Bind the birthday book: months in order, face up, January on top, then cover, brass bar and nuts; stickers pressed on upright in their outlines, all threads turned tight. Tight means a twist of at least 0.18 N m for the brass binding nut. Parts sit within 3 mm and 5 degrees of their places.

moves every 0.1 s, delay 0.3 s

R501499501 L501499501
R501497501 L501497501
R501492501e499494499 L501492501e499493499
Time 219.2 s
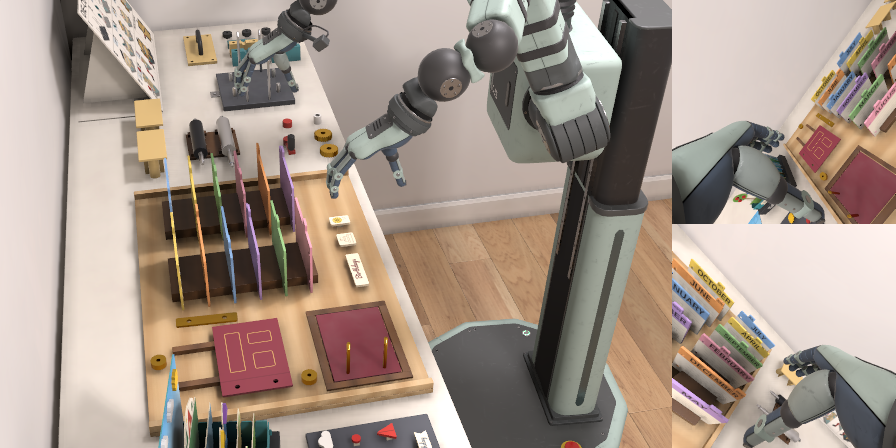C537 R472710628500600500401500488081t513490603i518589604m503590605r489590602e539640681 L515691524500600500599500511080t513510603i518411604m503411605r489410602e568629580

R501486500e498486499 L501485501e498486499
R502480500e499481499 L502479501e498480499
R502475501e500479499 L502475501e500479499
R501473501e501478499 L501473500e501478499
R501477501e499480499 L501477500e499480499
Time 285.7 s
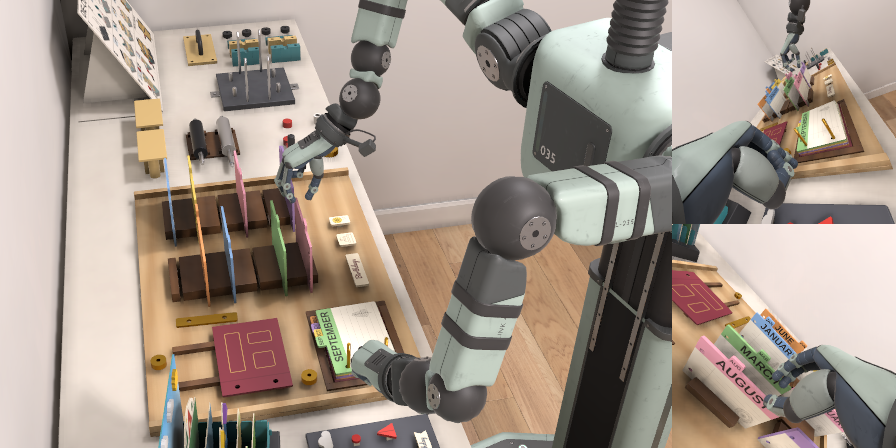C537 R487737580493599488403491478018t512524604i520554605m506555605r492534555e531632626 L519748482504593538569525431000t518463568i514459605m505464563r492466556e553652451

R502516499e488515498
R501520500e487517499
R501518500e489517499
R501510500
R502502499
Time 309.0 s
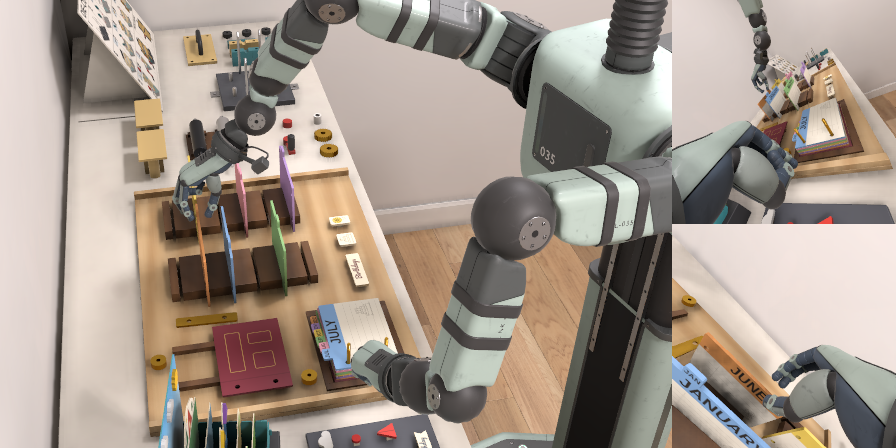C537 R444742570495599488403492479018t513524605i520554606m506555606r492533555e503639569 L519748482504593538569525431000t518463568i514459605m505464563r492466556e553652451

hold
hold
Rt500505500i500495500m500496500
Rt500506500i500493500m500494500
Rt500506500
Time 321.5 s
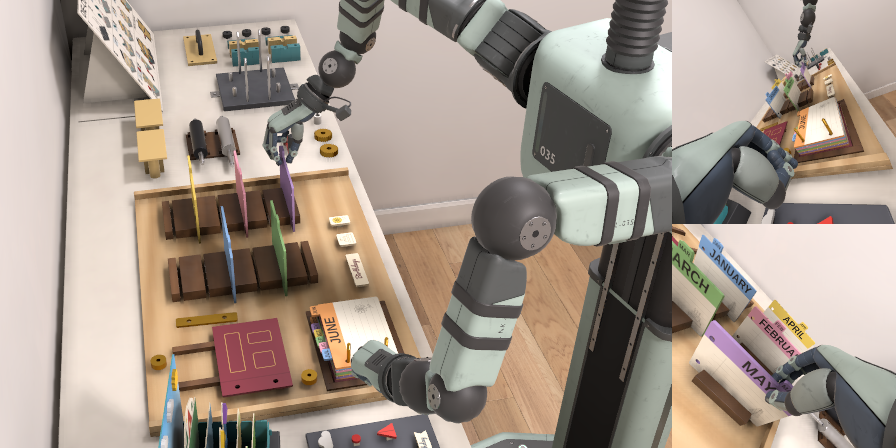C537 R478746624494599487403491479005t512531605i520549606m506549606r492534555e518641617 L519748482504593538569525432000t518463568i514459605m505464563r492466556e553652450

R501488499t501505498i499499499m499499499
R501477499t501510496i499497498m499497497r500500498
R502464500t501514495i499495498m499496497
R502454500t501512495r500500497
R502448498500500499500i499494498m500494498
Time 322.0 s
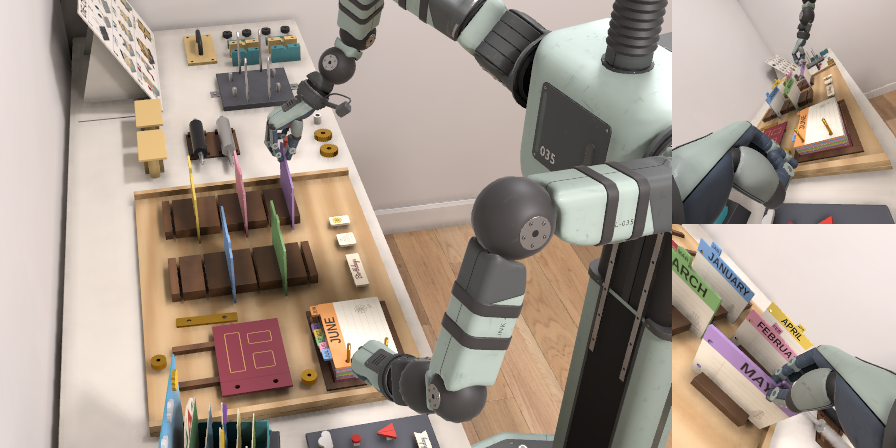C537 R478741623494599487403491479001t513533605i520547605m505546605r492534555e518637615 L519748482504593538569525431000t518463568i514459605m505464563r492466556e553652450

R503448493500500498500r500500498
R505458480502500492500t501511496m500494497r500500498
R506471466503500486500
R507487458504501483500r500500498
R507499455505501483500
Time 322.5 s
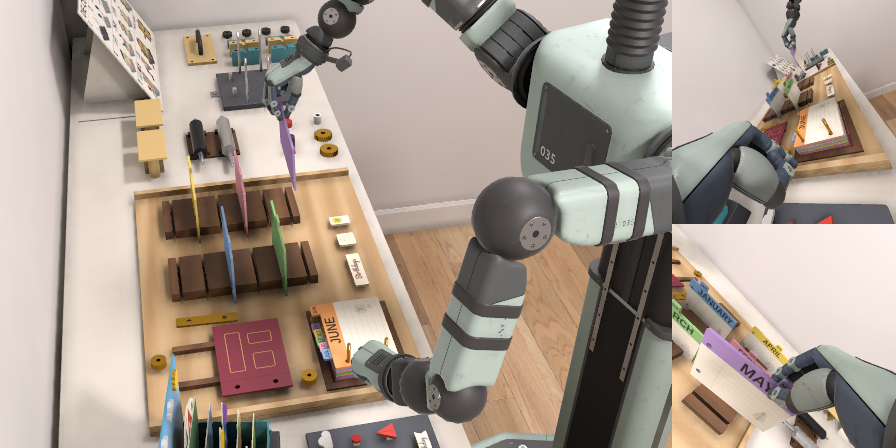C537 R480715618502599489402500479000t513534604i520546605m506546605r492534551e520618599 L520748482504593538569525431000t518463568i514459605m505464563r492466556e553652450

R508504455505501482500m499495498r500501498
R509505456504501482500
R509505455504501482500
R509505455504500482500r500501498
R508506455504500482500
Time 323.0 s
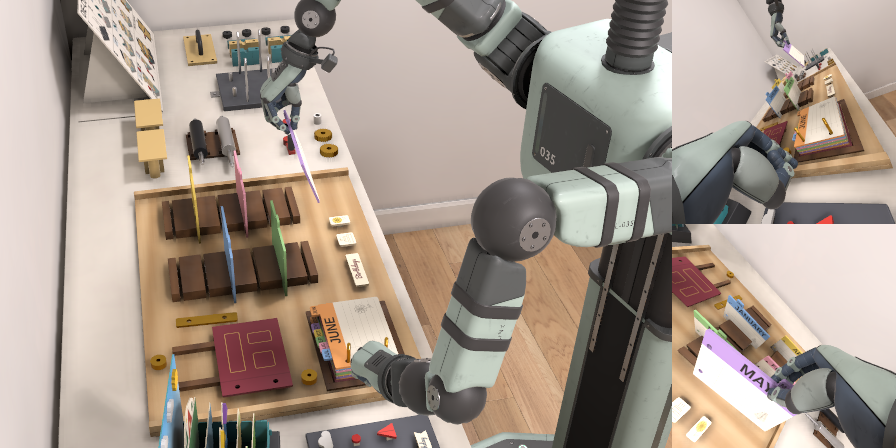C537 R484715596532595497407530482000t512534604i520546605m505546605r492535549e517613568 L519748481504592538569525432000t518463568i514459605m505464563r492466556e553652451

R508506455505501482500
R508506455505501483500
R509506454504501483500e500514474
R509506455504501482500
R509506455504501482500
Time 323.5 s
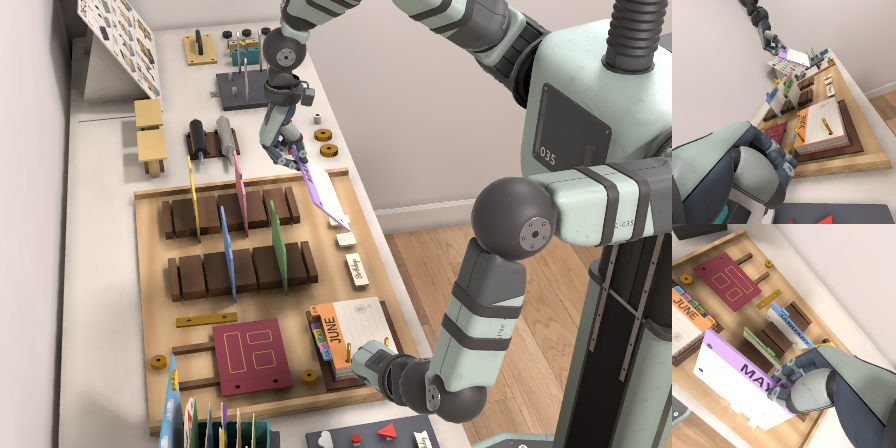C537 R489718572562579505422562487000t512534604i520546605m505546605r491536547e519618547 L519748481504593538569525432000t518463568i514459605m505464563r492466556e553652451

R509507455504501482500
R509507456504501482500
R509511459504501482500
R509515461504501482500
R508522466504502482500
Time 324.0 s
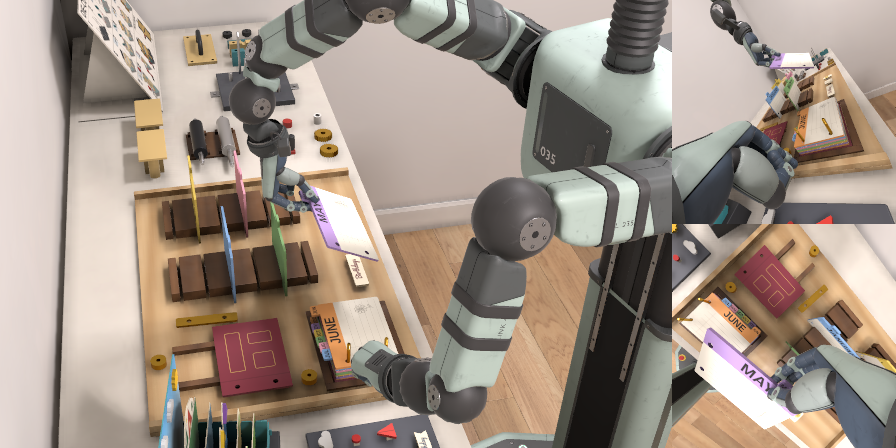C537 R495721546586550510451587495000t512534604i520546605m505546605r491536547e517626541 L520748481504593538569525432000t518463568i514459605m505464563r492466556e553652451

R507528472504502483500
R506534478503501484500
R504535484502501486500
R503533490502501488500
R503528495502501491500
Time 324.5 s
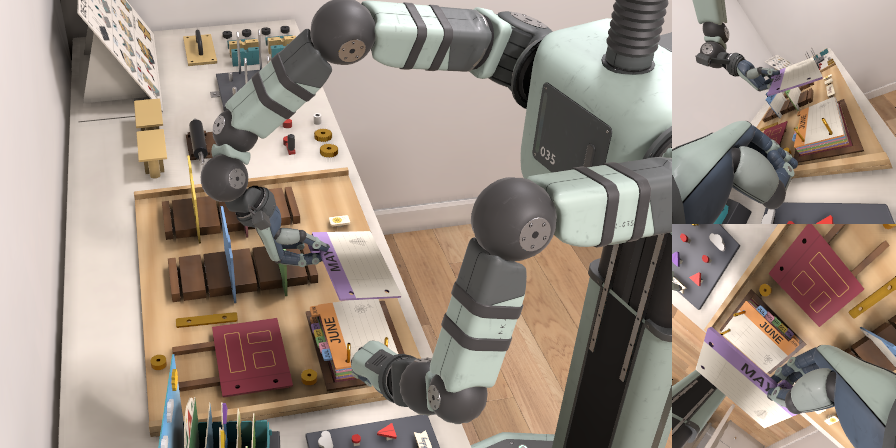C537 R498733530597521511478598502000t512534604i520546605m505546605r491536547e504648548 L519748481504593538569525432000t518463568i514459605m505464563r492466556e553652451

R503516498501501495500
hold
hold
hold
hold
